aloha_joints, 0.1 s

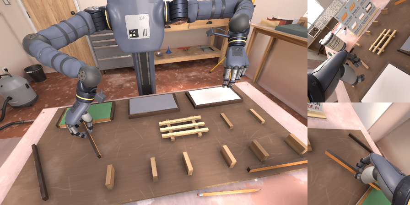R joints 81 36 -96 93 51 -91 113, 591 -216 66, -4 5 -100, 62 -78 -7, 5, tips 15 37 124, 23 58 125, 6 57 125, -10 43 56, -22 41 51. L joints 116 90 -120 122 76 -51 21, 461 360 164, 0 -1 -100, -96 28 0, 31, tips 15 -24 124, 24 -70 125, 6 -70 125, -10 -40 66, -21 -39 60. Torso joints 634. Base. Camera 956 55 482, -78 0 -63, 5 100 -6
[2.026, 1.563, -2.095, 2.132, 1.320, -0.890, 0.372, 0.33, 0.015, -0.024, 0.124, 0.024, -0.070, 0.125, 0.006, -0.070, 0.125, -0.010, -0.040, 0.066, -0.021, -0.039, 0.060, 1.412, 0.622, -1.684, 1.615, 0.891, -1.588, 1.969, 0.06, 0.015, 0.037, 0.124, 0.023, 0.058, 0.125, 0.006, 0.057, 0.125, -0.010, 0.043, 0.056, -0.022, 0.041, 0.051, 0.634, 0.000, 0.000, 0.000]

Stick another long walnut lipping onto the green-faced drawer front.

[2.026, 1.563, -2.095, 2.132, 1.320, -0.891, 0.372, 0.33, 0.015, -0.024, 0.125, 0.024, -0.070, 0.125, 0.006, -0.070, 0.125, -0.010, -0.040, 0.066, -0.021, -0.039, 0.060, 1.416, 0.705, -1.697, 1.709, 0.860, -1.507, 1.852, 0.00, 0.015, 0.050, 0.120, 0.022, 0.051, 0.122, 0.006, 0.049, 0.121, -0.010, 0.043, 0.056, -0.021, 0.041, 0.051, 0.634, 0.000, 0.000, 0.000]
